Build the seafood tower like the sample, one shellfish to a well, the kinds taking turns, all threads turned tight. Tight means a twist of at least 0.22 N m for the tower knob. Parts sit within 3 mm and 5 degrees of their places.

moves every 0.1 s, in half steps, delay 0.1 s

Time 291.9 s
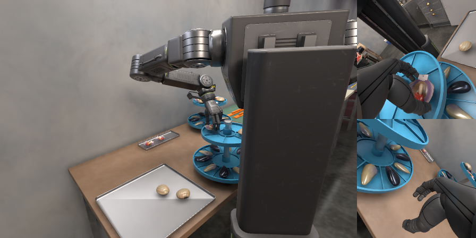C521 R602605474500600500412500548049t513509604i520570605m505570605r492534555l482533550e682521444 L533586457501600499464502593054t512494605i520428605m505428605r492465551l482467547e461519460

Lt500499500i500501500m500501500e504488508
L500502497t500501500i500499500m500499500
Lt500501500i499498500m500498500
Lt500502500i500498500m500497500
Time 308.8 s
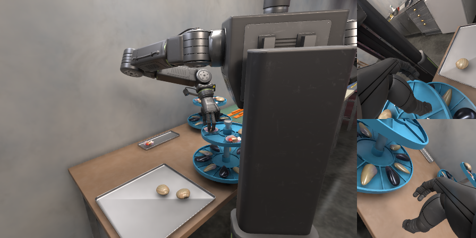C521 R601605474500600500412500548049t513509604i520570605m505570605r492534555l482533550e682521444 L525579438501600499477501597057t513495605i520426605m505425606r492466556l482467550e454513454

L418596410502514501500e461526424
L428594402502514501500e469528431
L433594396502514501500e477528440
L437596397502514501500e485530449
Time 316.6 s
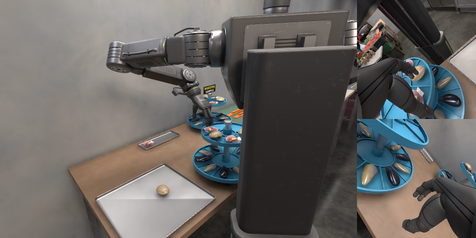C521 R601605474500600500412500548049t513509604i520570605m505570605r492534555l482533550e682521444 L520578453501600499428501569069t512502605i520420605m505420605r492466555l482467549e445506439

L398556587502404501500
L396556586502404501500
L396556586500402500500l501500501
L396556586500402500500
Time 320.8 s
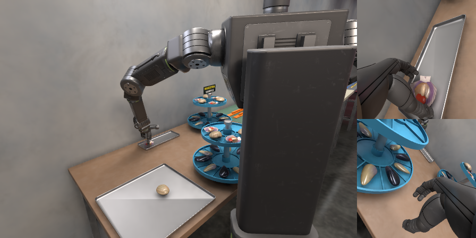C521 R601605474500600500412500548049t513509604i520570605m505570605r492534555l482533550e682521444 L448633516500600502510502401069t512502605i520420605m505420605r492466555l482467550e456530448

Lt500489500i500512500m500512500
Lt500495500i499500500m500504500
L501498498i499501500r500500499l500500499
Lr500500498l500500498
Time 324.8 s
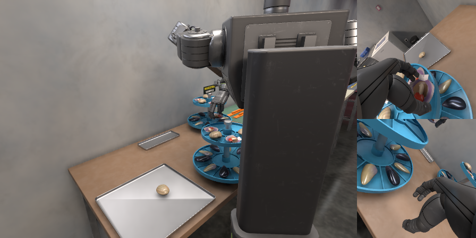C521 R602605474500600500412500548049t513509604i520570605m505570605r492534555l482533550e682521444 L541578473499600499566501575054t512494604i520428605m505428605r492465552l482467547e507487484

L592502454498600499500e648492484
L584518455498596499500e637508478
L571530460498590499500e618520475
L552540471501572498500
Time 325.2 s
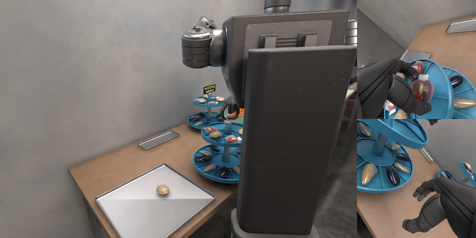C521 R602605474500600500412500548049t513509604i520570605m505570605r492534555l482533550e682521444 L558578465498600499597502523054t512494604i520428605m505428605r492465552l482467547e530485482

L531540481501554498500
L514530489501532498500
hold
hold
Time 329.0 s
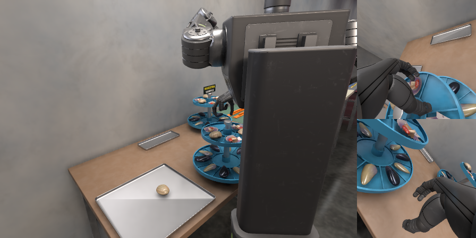C521 R602605474500600500412500548049t513509604i520570605m505570605r492534555l482533550e682521444 L546575469499600500600501502057t513495604i520426605m505425605r491466555l482467550e524478481

L365550532500468500500
L366556512500468500500e382540499
L374562477502468501500e374562496
L385566445502468501500e364586487
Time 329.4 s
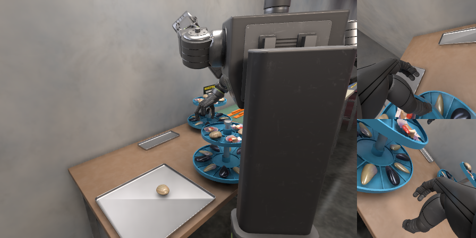C521 R602605474500600500412500548049t513509604i520570605m505570605r492534555l482533550e682521444 L526582475500600499598500519057t513495604i520426605m505425605r492466556l482467550e506480482

L402566415502468501500e373594479
L417564396500468500500e380604467
Re497500503 L426564385500468500500e388600457
L430562381500466500500e392602443
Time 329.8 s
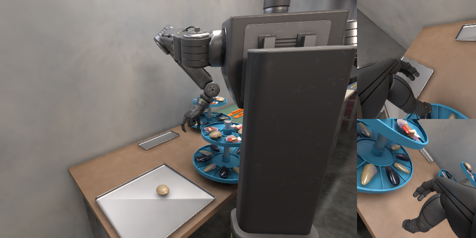C521 R602605474500600500412500548049t513509604i520570605m505570605r492534555l482533550e682521444 L510593465500600499593501536057t513495604i520426605m505425605r492466556l482467550e486494479

L431562379502466501500e397594434
L431562379500466500500e400588421
L431562376500468500500e404582409
L429562378500468500500e409568403
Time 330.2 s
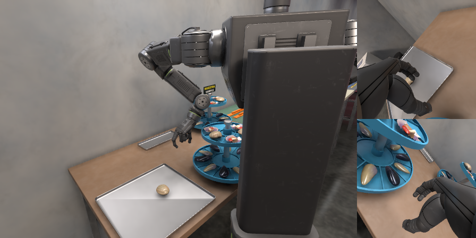C521 R602605474500600500412500548049t513509604i520570605m505570605r492534555l482533550e682521444 L499603447500600500585501552057t513495604i520426605m505426605r492466556l482467550e470509470

L431562376501468498500e419558397
L431562379501468498500e430546399
L437558384500468500500e437540397
L440554394500472500500e443530396
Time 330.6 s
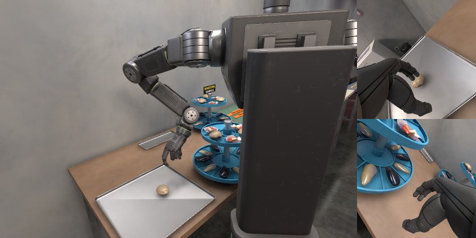C521 R601605474500600500412500548049t513509604i520570605m505570605r492534555l482533550e682521444 L489613428500600500575500566057t513495604i520426605m505426605r492466556l482467550e456519454

L450544410500476500500e454524405
L459534427500484500500e465514425
L474520453500490500500e480508452
hold
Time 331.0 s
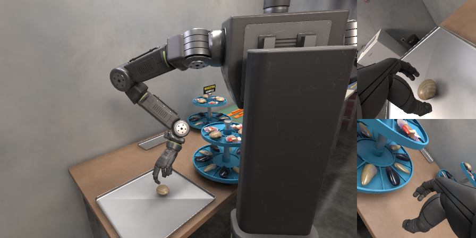C521 R601605474500600500412500548049t513509604i520570605m505570605r492534555l482533550e682521444 L480621413500600500565500576057t513495604i520426605m505426605r492466556l482467550e449524440

hold
hold
hold
L500500497
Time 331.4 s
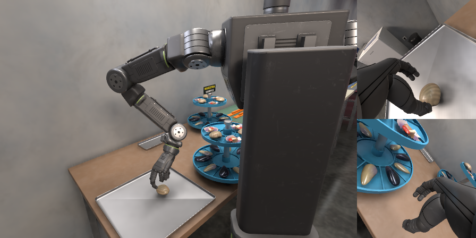C521 R601605474500600500412500548049t513509604i520570605m505570605r492534555l482533550e682521444 L478622410500600500564500577057t513495604i520426605m505426605r492466556l482467550e447524436

L500502497
L501516498e506514499
L503532500e508524499
L504544501e513536497
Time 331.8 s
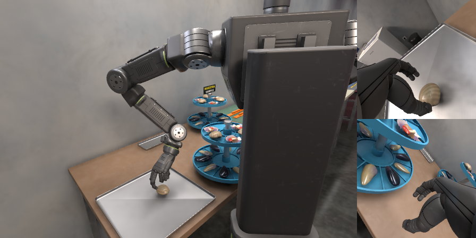C521 R601605474500600500412500548049t513509604i520570605m505570605r492534555l482533550e682521444 L478623410500600500564500577057t513495604i520426605m505426605r492466556l482467550e447525436

L503548500e512536495
L503542500
L501532498t500497500i500503500m500503500
L500522497t500495500i500505500m500505500
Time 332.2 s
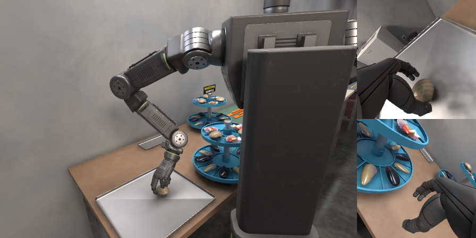C521 R601605474500600500412500548049t513509604i520570605m505570605r492534555l482533550e682521444 L479630411500600500564500577057t513495604i520426605m505426605r492466556l482467550e449530436

Lt500495500i500505500m500505500
L500506497t500495500i500505500m500505500
Lt500495500i500505500m500505500
Li500505500m500505500
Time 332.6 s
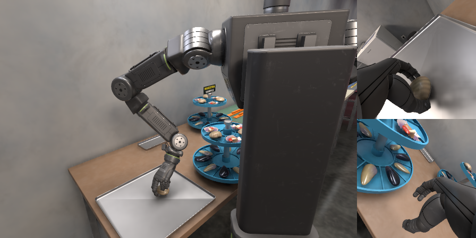C521 R601605474500600500412500548049t513509604i520570605m505570605r492534555l482533550e682521444 L479632411500600500564500577046t513490604i520432605m505431606r492466556l482467550e451532436

Lt500499500i500501500m500501500
Lt500494500i500502500m500502499r500500499
Lt500489499i499503500m500504499r500500497l501500498
L500496500t501487498i499505499m500505498
L501488498502498501500
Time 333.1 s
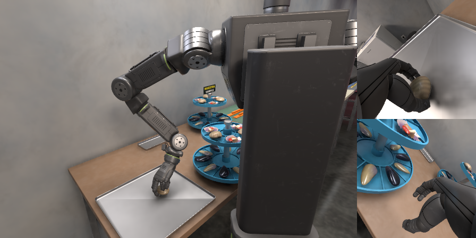C521 R601605474500600500412500548049t513509604i520570605m505570605r492534555l482533550e682521444 L479633411500600500564500577043t513489605i520433605m505433605r492466554l482467549e451532436

L503472500502496501500t501488498i500508499m500508498r500500498l500500498
L504456501502490501500r500500498
L511432506500474500500m500507499r500500498l500500498
L520412514500456500500
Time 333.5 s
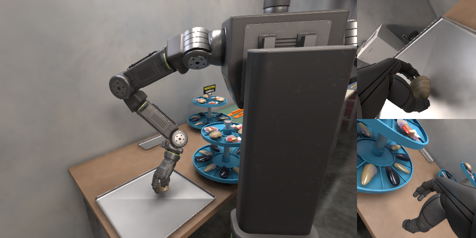C521 R601605474500600500412500548049t513509604i520570605m505570605r492534555l482533550e682521444 L479628411500600500561500579041t513488604i520434605m505434605r492466552l482467546e449530435

L534394525500438500500i499506500r500500498l500499498
L549384538500428500500
L562382548500422500500
L573386557501418498500t500489499i499507499m500506499r500499498l500499498
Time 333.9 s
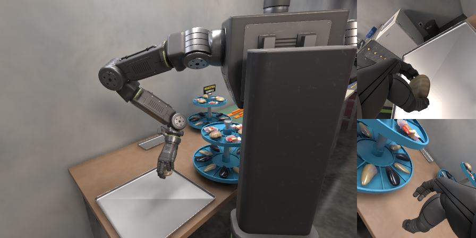C521 R601605474500600500412500548049t513509604i520570605m505570605r492534555l482533550e682521444 L484612415500600500534500594037t513485604i520436606m505436605r492467550l482466544e443519429

L582394564500416497500
L586400568500416497500
L591406572498416499500
L594412574498416499500t500489498i499507499r499499499
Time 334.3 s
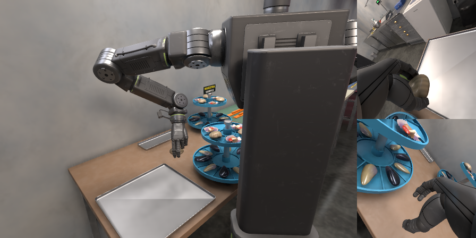C521 R601605474500600500412500548049t513509604i520570605m505570605r492534555l482533550e682521444 L496596425500600501490499600036t513485604i520436605m505436605r492466548l482465543e441512425

L597416577498416499500
L602420578501416498500
L603424579501416498500
L605428580501416498500
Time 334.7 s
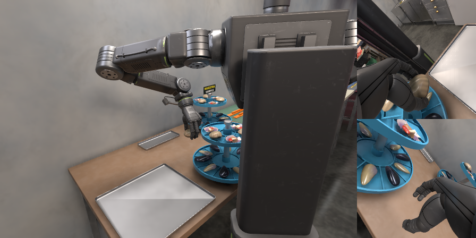C521 R601605474500600500412500548049t513509604i520570605m505570605r492534555l482533550e682521444 L511583437499600501449499586036t513485604i520436605m505436605r491465547l482465543e441510428

L605434583500416497500e518496554
L608440586500416497500e522494565
L610450587500416497500e529498572
L612464587500416497500
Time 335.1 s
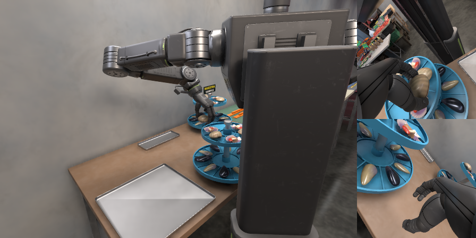C521 R601605474500600500412500548049t513509604i520570605m505570605r492534555l482533550e682521444 L526573451499600501417499555036t513485604i520436605m505436605r491465547l482465543e444510435

L606490582500418497500
L599516575500424497500
L577544558501430496500
L557564541503438497500
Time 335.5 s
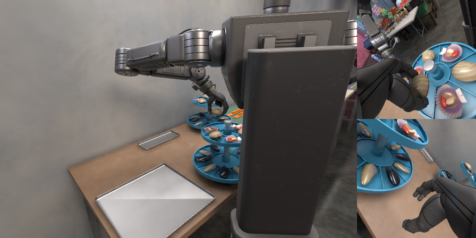C521 R602605474500600500412500548049t513509604i520570605m505570605r492534555l482533550e682521444 L542572463499600499401499516036t512485604i520436605m505436605r491465547l482465543e450511448

L534568522503452497500
L518560510503464497500
L509540502
hold
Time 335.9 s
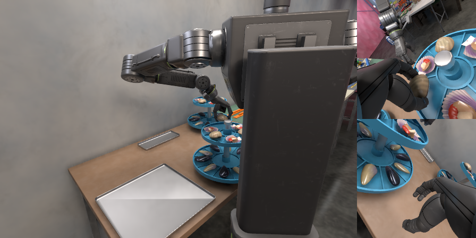C521 R602605474500600500412500548049t513509604i520570605m505570605r492534555l482533550e682521444 L548582468500600500400500490036t512485604i520436605m505436605r491465547l482465543e454518452

hold
hold
hold
hold
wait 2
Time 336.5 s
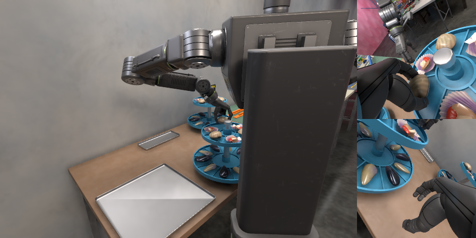C521 R602605474500600500412500548049t513509604i520570605m505570605r492534555l482533550e682521444 L548584468500600500401500488036t512485604i520436605m505436605r491465547l482465543e455520452

L501498498
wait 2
L500508500500512500500
L500516500500524500500t501492499i500505499m500504500r500499500
L498520499500524500500t500497500i500502500m500501500
L498516499500518500500t500501500i500499500m500499500r500501500
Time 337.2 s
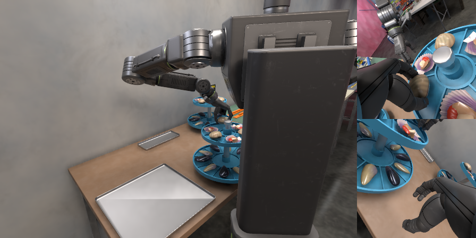C521 R602605474500600500412500548049t513509604i520570605m505570605r492534555l482533550e682521444 L548585468500600500400500492036t513485604i520436605m505436605r491465547l482465543e455520453

L498512499t500501500i500499500r500501500
Lt500502500i500498500m500498500
L500502497t500502500i500498500m500497500
L500498497t500506500i500494500m500494500r500500501l500501501
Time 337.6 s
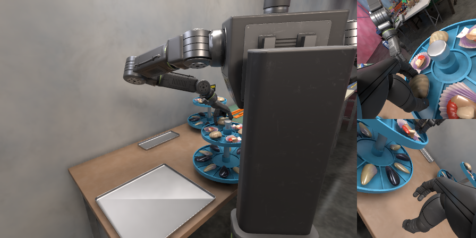C521 R602605474500600500412500548049t513509604i520570605m505570605r492534555l482533550e682521444 L548587468500600500400500500040t512487604i520435605m505435605r491465547l482465543e456520454

L500494497t500506500i500493500m500493500
L500488497t500505500m500495500r500501505l500502504
L497472497r500501504l500501503
L493450499
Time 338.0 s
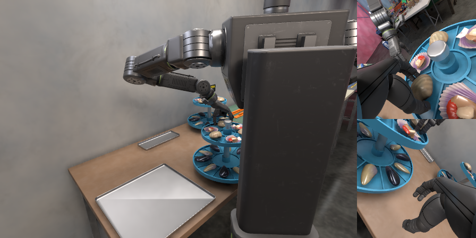C521 R602605474500600500412500548049t513509604i520570605m505570605r492534555l482533550e682521444 L548587468500600500400500500052t512493604i520428605m505428605r491466549l481466544e456520454

L477420502r500499503l501500504
L461398507t500501500r500499503
L446390510l501501502
L437394511l500500501
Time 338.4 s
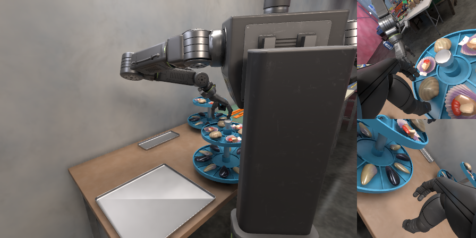C521 R602605474500600500412500548049t513509604i520570605m505570605r492534555l482533550e682521444 L545577469500600500400500500054t512494604i520427605m505427605r491466554l482467549e453515451

L441412509r500501501
L451434506
L468458505
hold
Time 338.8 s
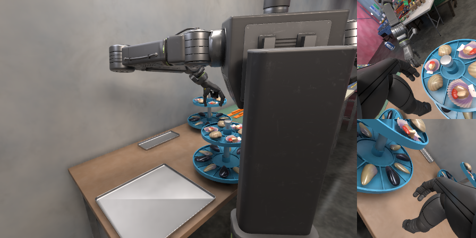C521 R601605474500600500412500548049t513509604i520570605m505570605r492534555l482533550e682521444 L536562471500600501400500500055t512494604i520427605m505427605r492466555l482467550e446507442

hold
hold
hold
L509508495500514500500t500501500i500498500m500498500e508496519
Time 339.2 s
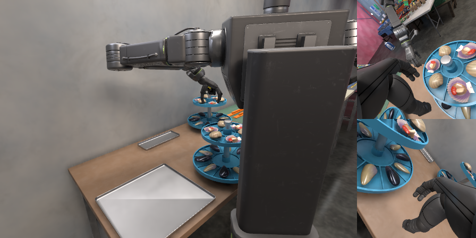C521 R602605474500600500412500548049t513509604i520570605m505570605r492534555l482533550e682521444 L534560471500600500400500500055t512494604i520427605m505427605r492466555l482467550e445506440

L518520491500530500500
L529532490500550500500i500499500
L536542488500564500500
L543548486500574500500
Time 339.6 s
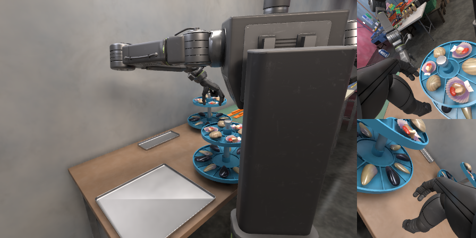C521 R601605473500600500412500548049t513509604i520570605m505570605r492534555l482533550e682521444 L536562470500600500401500512057t512495604i520425605m505426605r492466555l482467550e447507444

L547550484500580500500
L547548484500580500500
L544546484500574500500
L537540486500562500500
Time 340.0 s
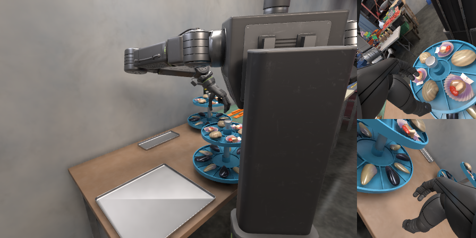C521 R602605474500600500412500548049t513509604i520570605m505570605r492534555l482533550e682521444 L543571469500600500416500555057t512495604i520425605m505425605r492466555l482467550e456512457

L529534487500546500500
L518522491501528498500
hold
hold
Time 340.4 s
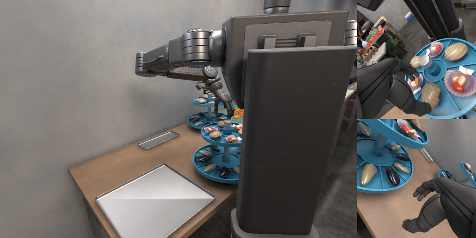C521 R602605474500600500412500548049t513509604i520570605m505570605r492534555l482533550e682521444 L548576467500600500432500574057t512495604i520425605m505425605r492466555l482467550e465516465

hold
hold
L501498498
L501498498502502501500t500502500i500499500m500499500
L501494498502516501500e513492513
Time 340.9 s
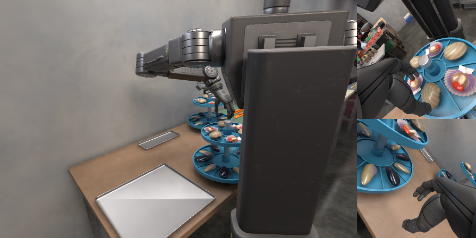C521 R602605474500600500412500548049t513509604i520570605m505570605r492534555l482533550e682521444 L548576467501600500433500574057t512495604i520425605m505425605r492466555l482467550e466516465

L500488497502534501500
L500480497500554500500e541476536
L500474497500568500500e554454547
L501472498500580500500e567436554
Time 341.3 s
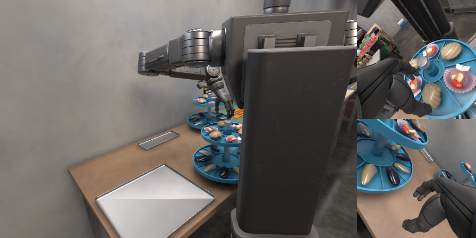C521 R602605474500600500412500548049t513509604i520570605m505570605r492534555l482533550e682521444 L548575467500600501444500583060t512497604i520425605m505425605r492466555l482467550e469515468

L501472498499586502500e580420557
L500484500499590502500e589420555
L500500500499590502500e597420548
L498514499500588500500e604426541
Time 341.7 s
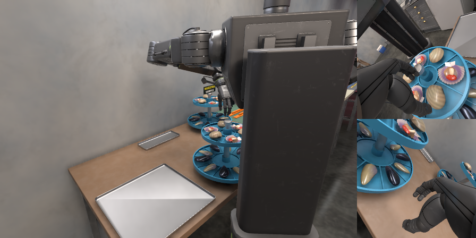C521 R602605474500600500412500548049t513509604i520570605m505570605r492534555l482533550e682521444 L549571467501600500485500599060t512497604i520425605m505425605r492466555l482467550e479504476

L498522499502582501500e603430532
L498524499502568501500e595442523
L498522499502552501500e578458515
L497516500500532500500e551472508
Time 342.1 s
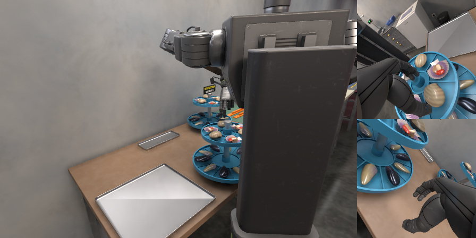C521 R602605474500600500412500548049t513509604i520570605m505570605r492534555l482533550e682521444 L549574467500600500530500596060t512497604i520425605m505425605r492466555l482467550e495494482

Le526486503
hold
L498500499500502500500
hold
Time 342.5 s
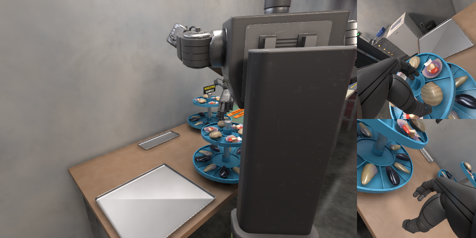C521 R602605474500600500412500548049t513509604i520570605m505570605r492534555l482533550e682521444 L548576467500600500543500590060t512497604i520425605m505425605r492466555l482467550e501490483

hold
L500516497
L498534496
L497548497
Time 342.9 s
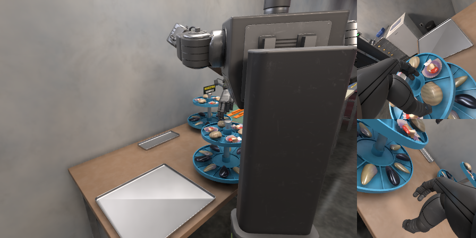C521 R602605474500600500412500548049t513509604i520570605m505570605r492534555l482533550e682521444 L549576467500600500543500590060t512497604i520425605m505425605r492466555l482467550e502490483

L497550497
L497542497
L497534497
L498522499
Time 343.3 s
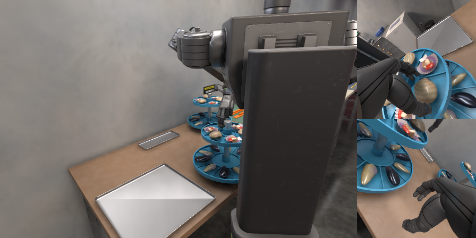C521 R602605474500600500412500548049t513509604i520570605m505570605r492534555l482533550e682521444 L549584467500600500543500590060t512497604i520425605m505425605r492466555l482467550e503496484

L500512497
hold
hold
hold
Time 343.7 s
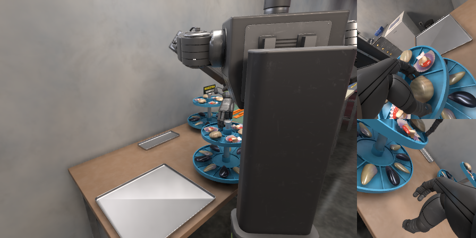C521 R602605474500600500412500548049t513509604i520570605m505570605r492534555l482533550e682521444 L549586467500600500543500590060t512497604i520425605m505425605r492466555l482467550e503498484

Lt500494500i500505500m500505500
hold
Lt500494500i500505500m500505500
Lt500495500i500505500m500505500
Lt501500500i500505500m500501500
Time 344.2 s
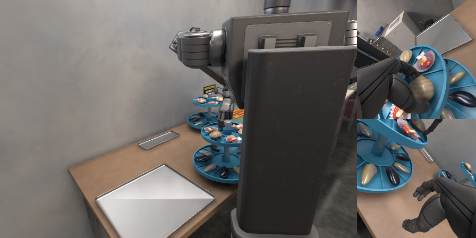C521 R602605474500600500412500548049t513509604i520570605m505570605r492534555l482533550e682521444 L549586467500600500543500590050t512492604i520430605m505429605r492466555l482467550e504498484

Li500501500
Lt500494500i500501500m500502500
Lt500491500m500503500r500500498l500500498
Li499502500l501500498
L497498497i499503500r500500497
